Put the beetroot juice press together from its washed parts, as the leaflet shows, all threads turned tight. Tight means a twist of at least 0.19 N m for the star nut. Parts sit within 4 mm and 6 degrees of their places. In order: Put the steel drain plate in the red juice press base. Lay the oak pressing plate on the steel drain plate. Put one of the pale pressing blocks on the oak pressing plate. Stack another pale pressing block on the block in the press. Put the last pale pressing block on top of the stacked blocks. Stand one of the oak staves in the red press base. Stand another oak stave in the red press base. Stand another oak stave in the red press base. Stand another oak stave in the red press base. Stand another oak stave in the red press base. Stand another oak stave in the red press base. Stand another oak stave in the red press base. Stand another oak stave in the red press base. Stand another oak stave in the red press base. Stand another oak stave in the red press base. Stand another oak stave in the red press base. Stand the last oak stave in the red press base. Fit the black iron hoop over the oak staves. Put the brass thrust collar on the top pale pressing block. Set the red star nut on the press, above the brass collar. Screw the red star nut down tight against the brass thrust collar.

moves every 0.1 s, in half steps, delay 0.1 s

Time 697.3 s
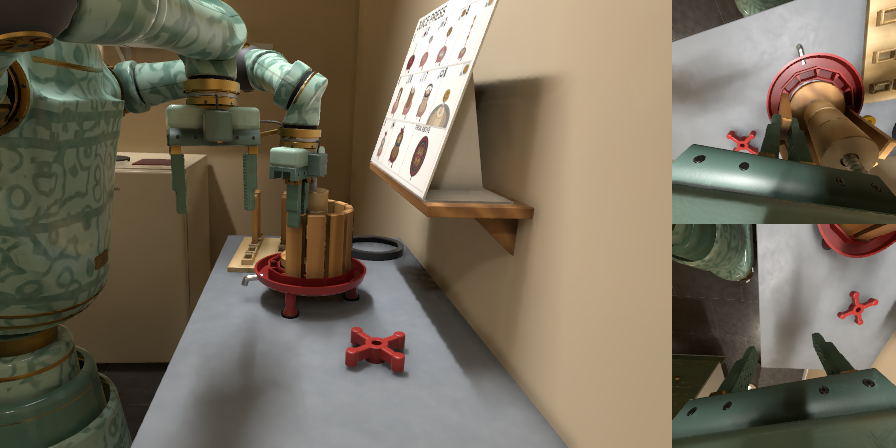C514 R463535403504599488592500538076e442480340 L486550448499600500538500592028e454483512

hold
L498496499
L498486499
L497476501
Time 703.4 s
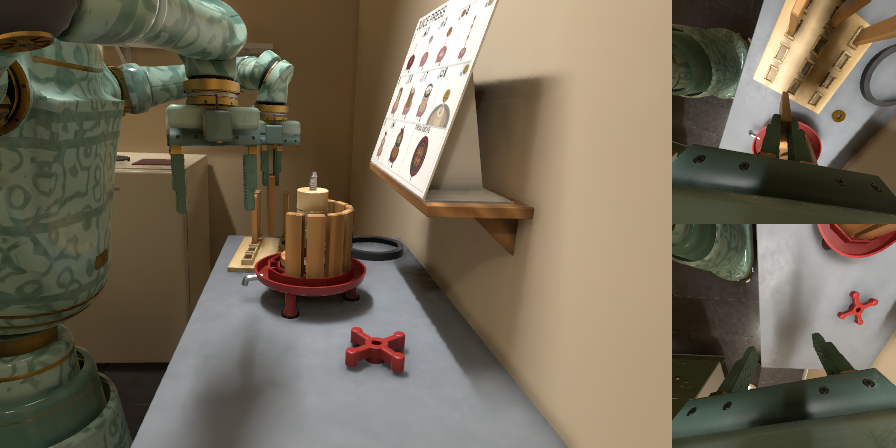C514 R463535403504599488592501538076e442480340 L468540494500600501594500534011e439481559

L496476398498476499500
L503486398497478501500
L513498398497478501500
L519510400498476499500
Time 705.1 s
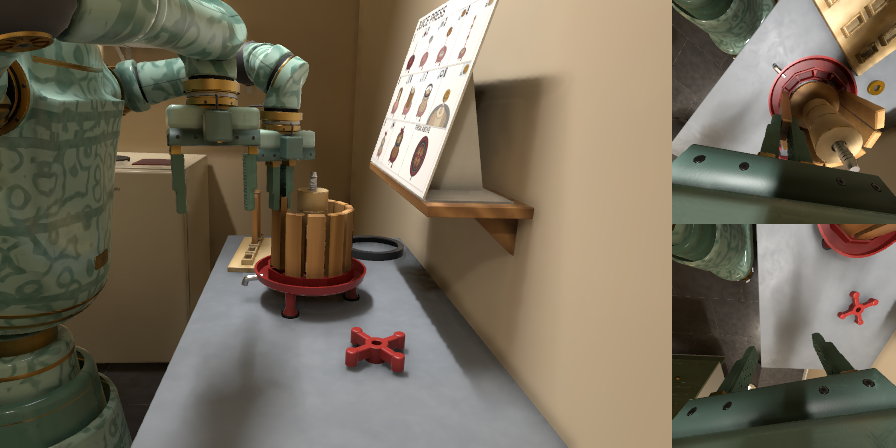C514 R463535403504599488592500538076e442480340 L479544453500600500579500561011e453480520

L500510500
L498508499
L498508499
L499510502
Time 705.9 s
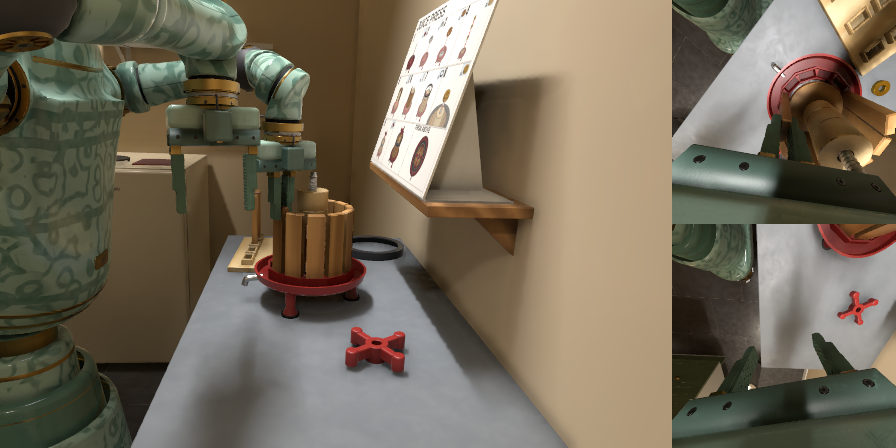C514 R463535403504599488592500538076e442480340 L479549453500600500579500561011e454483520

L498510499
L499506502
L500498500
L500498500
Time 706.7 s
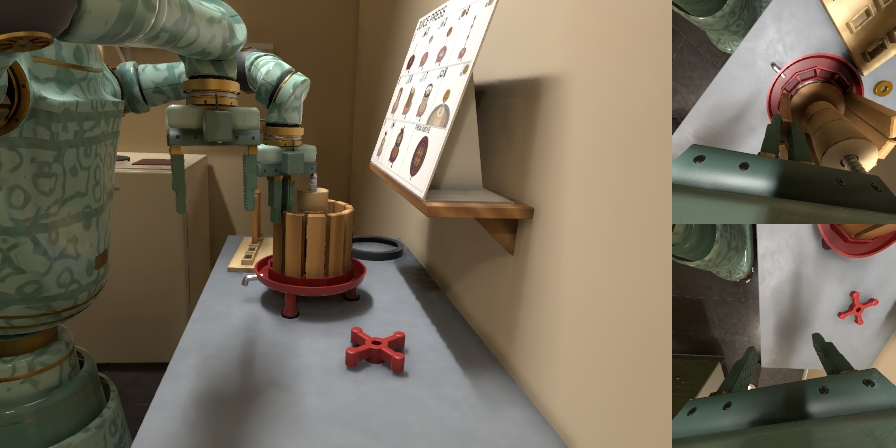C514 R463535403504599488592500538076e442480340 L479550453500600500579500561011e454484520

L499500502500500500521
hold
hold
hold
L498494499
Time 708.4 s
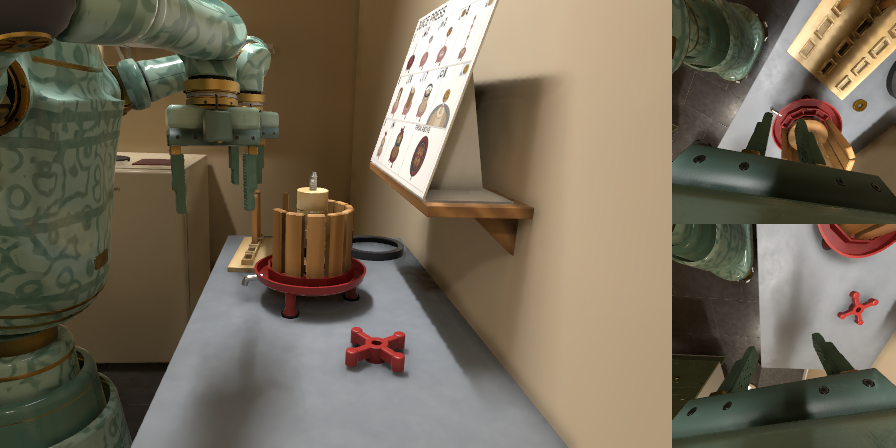C514 R463535403504599488592500538076e442480340 L459538481501600500591499541035e441476553

L490522597502520501500
L492526598502520501500
L493526596502520501500
L495526598502520501500
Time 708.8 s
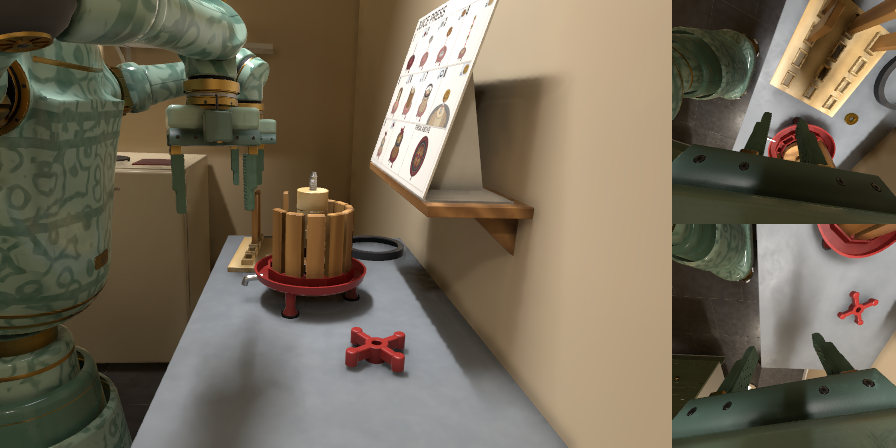C514 R463535403504599488592500538076e442480340 L456543502501600499597500526035e428485572

L495526598502520501500
L494524595503520499500
L494522588501520498500
L495520576500516500500
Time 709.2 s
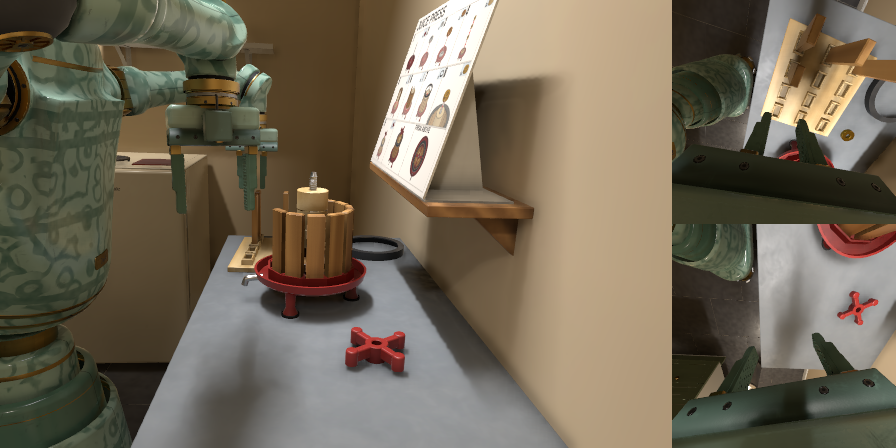C514 R463535403504599488592500538076e442480340 L455549523501600499599500511035e412493584

L496514553502510501500
L499508531503506499500
hold
hold
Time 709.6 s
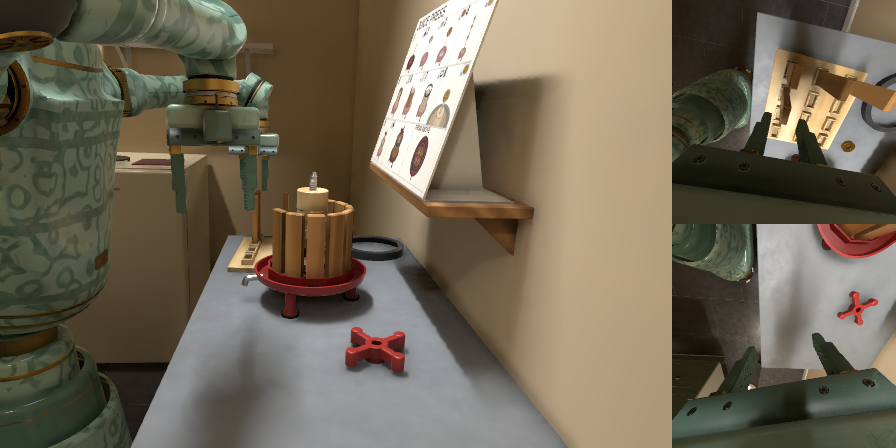C514 R463535403504599488592500538076e442480340 L454551533501600500600499504035e406495587

hold
L498506499
L498516499
L499526497500502500500
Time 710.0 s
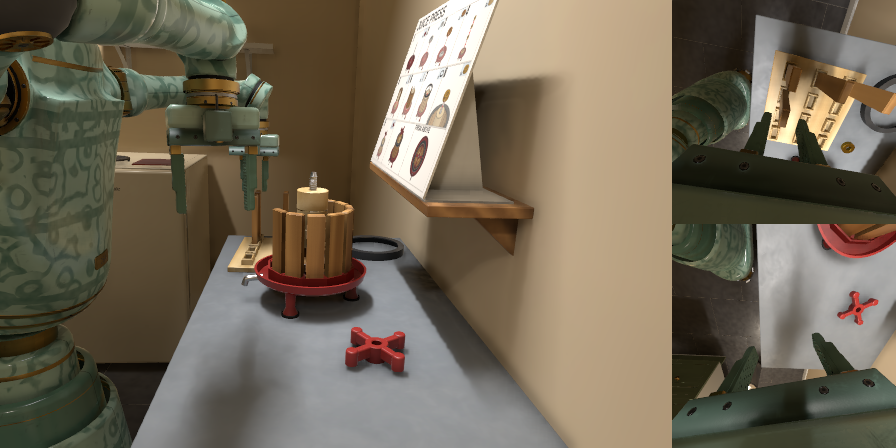C514 R463535403504599488592500538076e442480340 L454553533501600500600499504035e406496587

L501530498
L500526500
L497520501
hold
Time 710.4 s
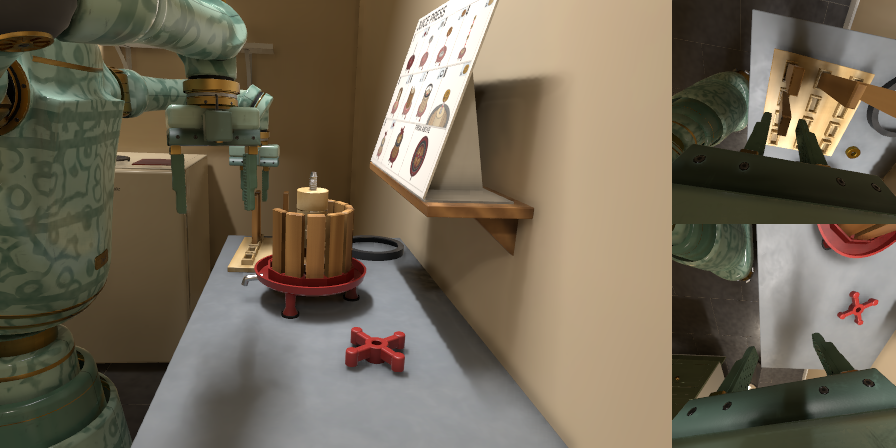C514 R463535403504599488592500538076e442480340 L455559533500600500600500503035e407498587

L500502500
hold
L498500499500500500465
hold
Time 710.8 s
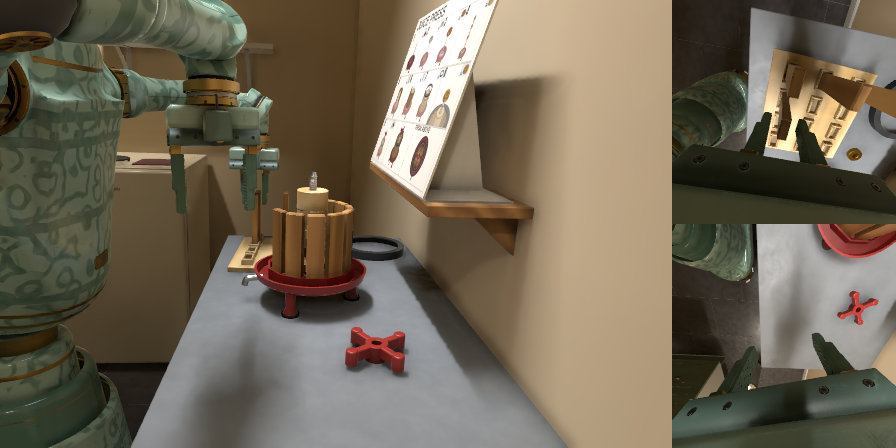C514 R463535403504599488592500538076e442480340 L454559532500600500600500503027e407498587

hold
L500498500
L500490500
L500478500
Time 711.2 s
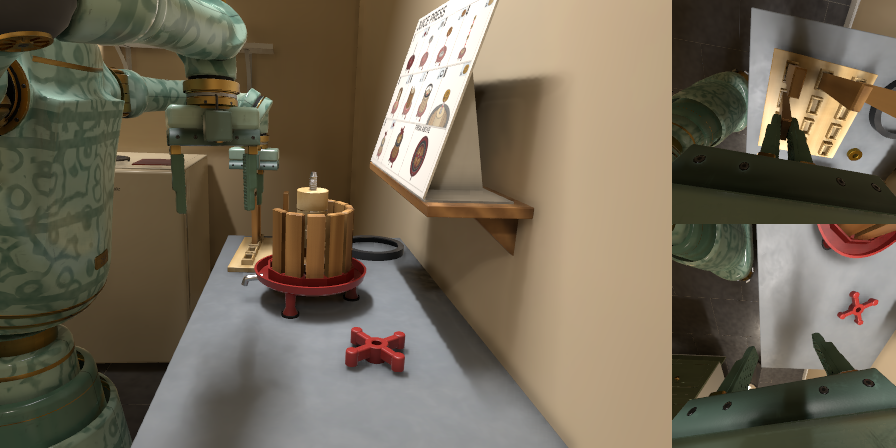C514 R463535403504599488592500538076e442480340 L455559532500600500600500503011e407498587

L500468493
L504464476502498501500
L511464452
L519464429499498502500
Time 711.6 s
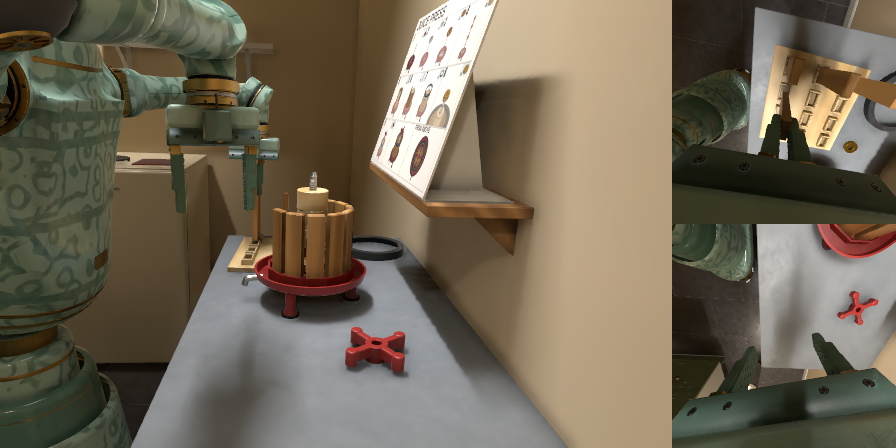C514 R463535403504599488592500538076e442480340 L456551527500600501600500504011e412494584

L522462414499496502500
L522462406500496500500
L522462402498496499500
L522462402498496499500
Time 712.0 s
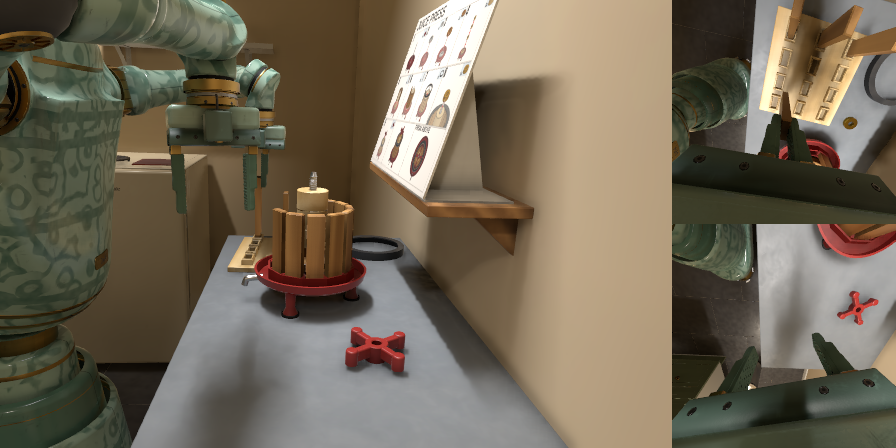C514 R463535403504599488592500538076e442480340 L461544510499600501600500506011e425489575

L522466402498496499500
L524472400498496499500
L525484399498494499500
L525496399
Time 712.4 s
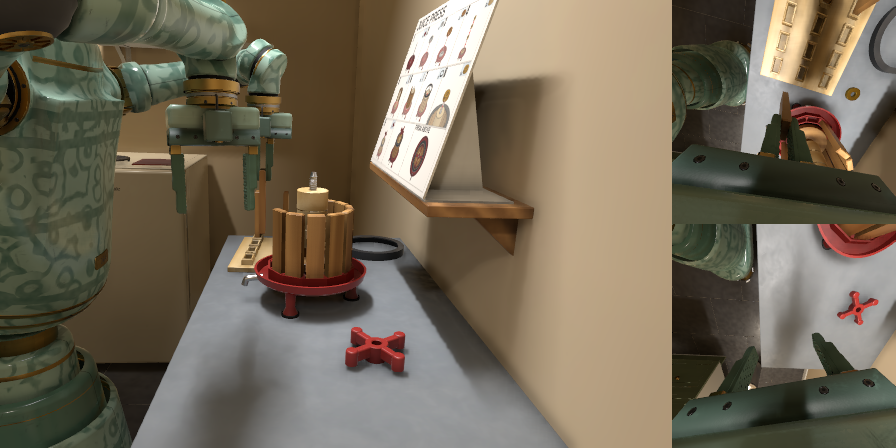C514 R463535403504599488592500538076e442480340 L467537485500600501599500511011e443480552

L526510404498496499500
L526524411498496499500
L522528431
L518522455
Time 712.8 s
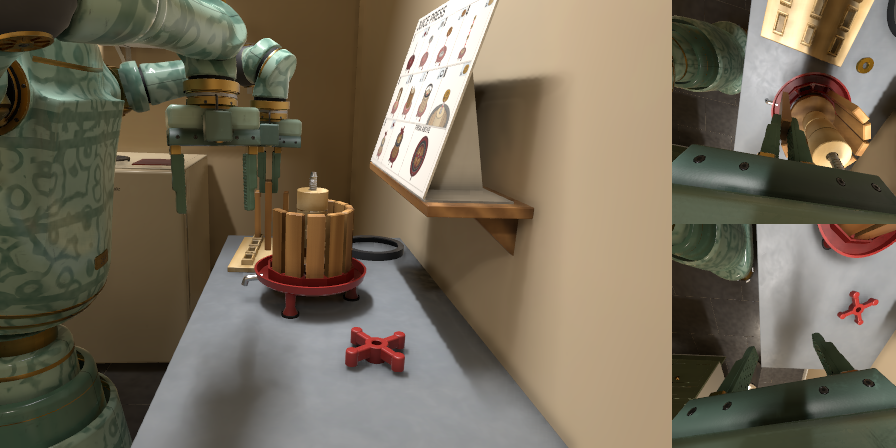C514 R463535403504599488592500538076e442480340 L473541466499600501599500513011e451481534

L512514479
L506506494
hold
hold
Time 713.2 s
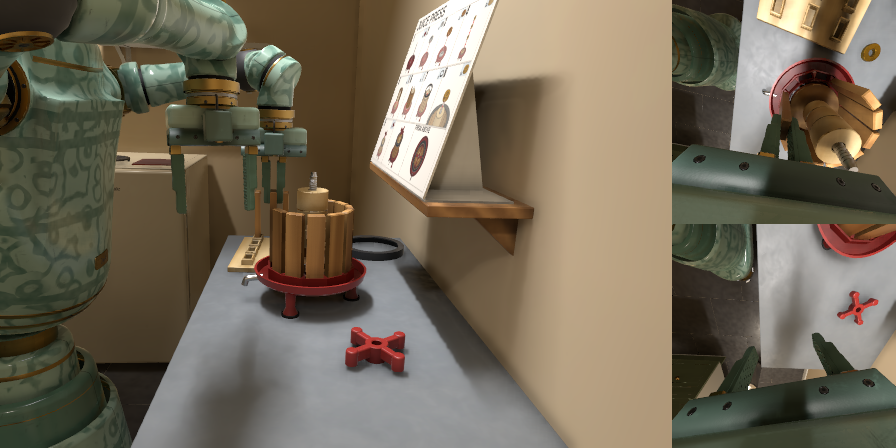C514 R463535403504599488592500538076e442480340 L474543463500600500599500513011e452483531

hold
L501502496
L503502492
L504504493
L502506497
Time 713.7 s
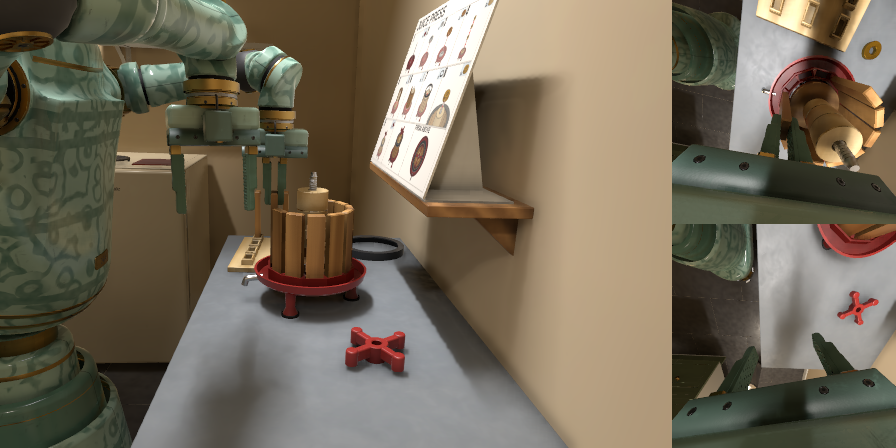C514 R463535403504599488592500538076e442480340 L475544462500600501599500513011e452483530

L498510499
L497510501
L499510502
L500510500
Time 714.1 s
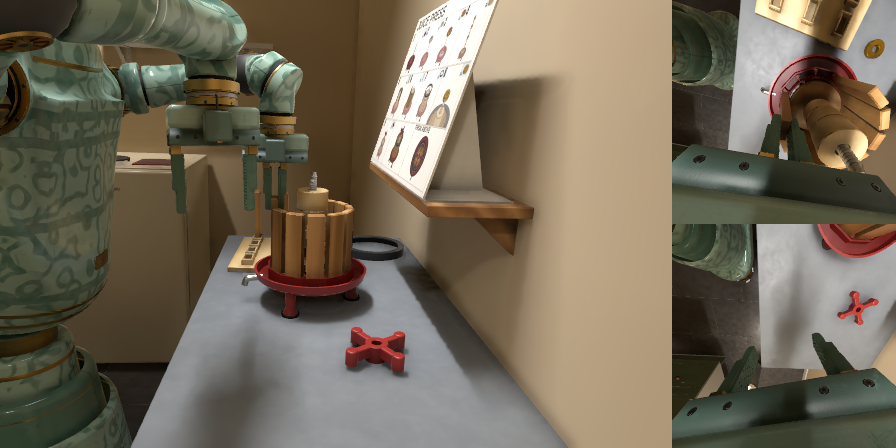C514 R463535403504599488592500538076e442480340 L475547461500600500599500513011e453485529

L500510500
L498510499
L497510501
L497510501
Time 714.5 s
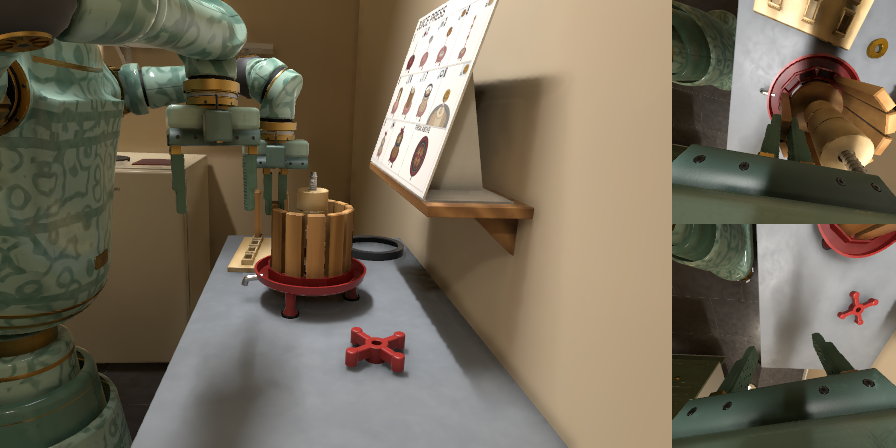C514 R463535403504599488592500538076e442480340 L475549461500600501599500513011e453487529

L499510502
L500508500
L500498500
hold
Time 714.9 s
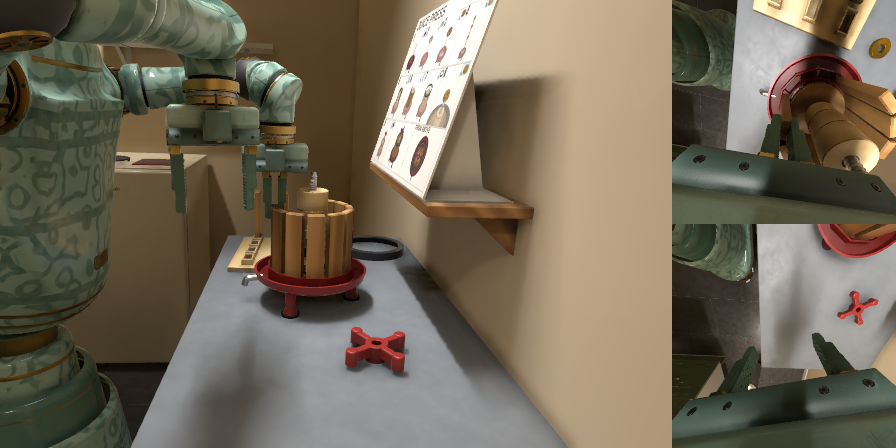C514 R463535403504599488592500538076e442480340 L475550461500600501599500513011e453487529

hold
hold
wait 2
L500500500500500500521
hold
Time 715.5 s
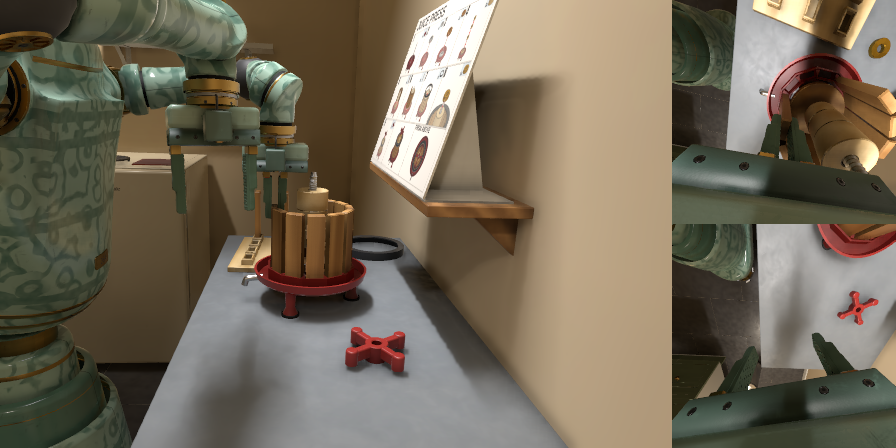C514 R463535403504599488592500538076e442480340 L475550461500600500599500513011e453487529

hold
hold
L497496501
L497484501
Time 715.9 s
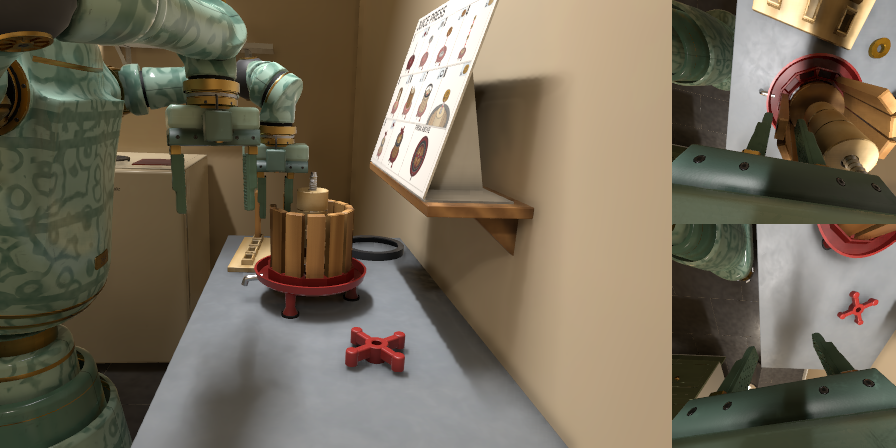C514 R463535403504599488592500538076e442480340 L475550461500600500599500513032e453487529

L499470502
L494460508
L490458522
L479464549
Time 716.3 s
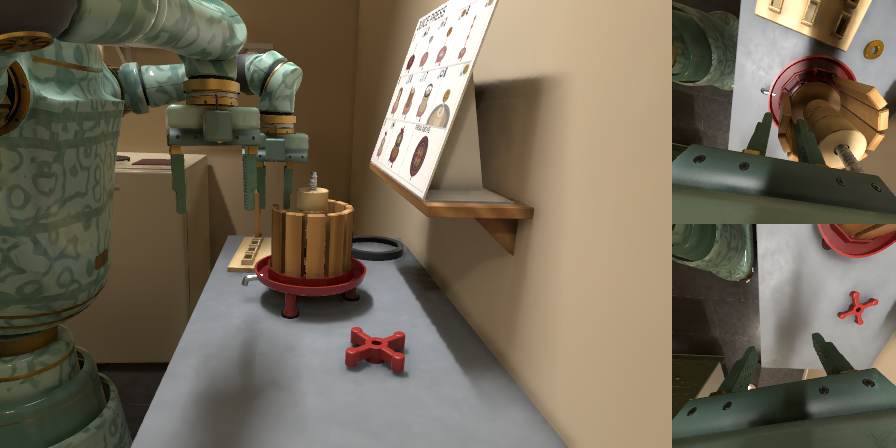C514 R463535403504599488592500538076e442480340 L474543463500600500599500513032e451482532

L471474572500502500500
L471482589
L480486598501502503500
L492494601501504503500
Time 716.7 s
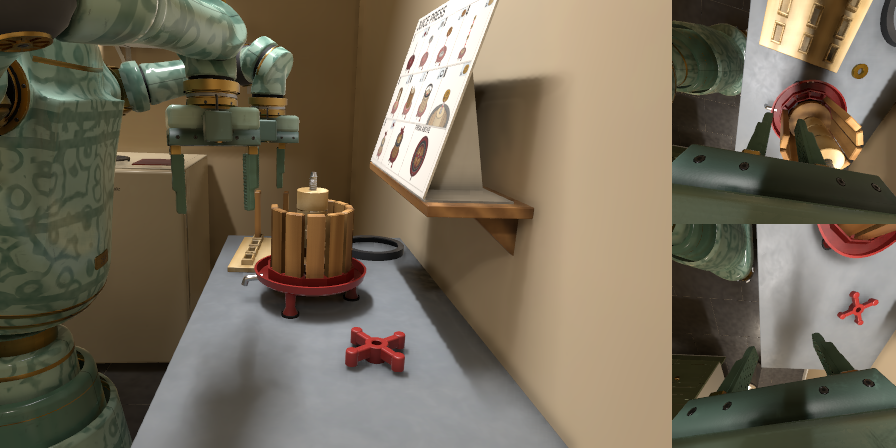C514 R463535403504599488592500538076e442480340 L469538479501600500599499512032e444480550

L504502602
L515512599502504501500
L525518599
L533522594500502500500
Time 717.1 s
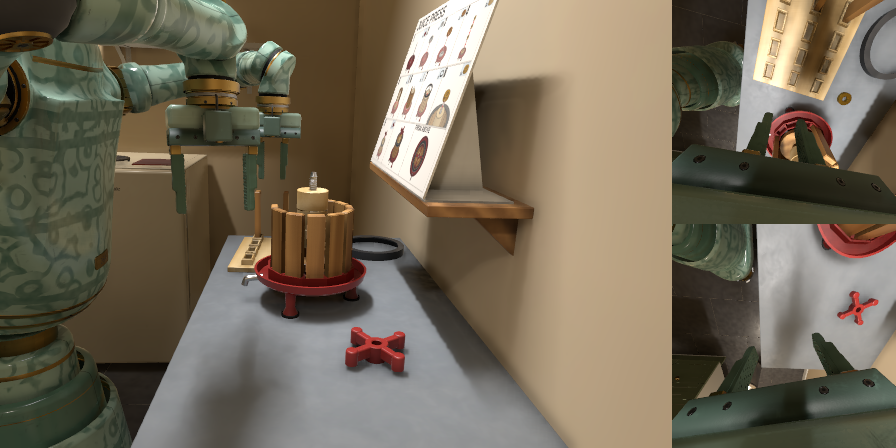C514 R463535403504599488592500538076e442480340 L471539501500600500600500509032e434485566

L535524591501502498500
L537524592501504498500
L537524592
L537524592503502499500
